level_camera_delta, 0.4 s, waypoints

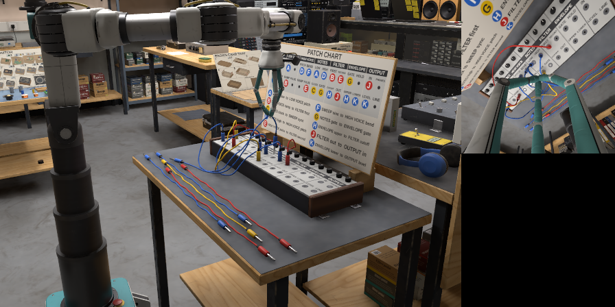R 125 381 1473, 0 100 0, -73 0 -68, 0, tips 0 -3 200, 5 3 202, -6 4 201. Base. Camera 607, -1 34 94, 100 2 0

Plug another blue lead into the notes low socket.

R500512500500500500515t500512495i480488490m518490491
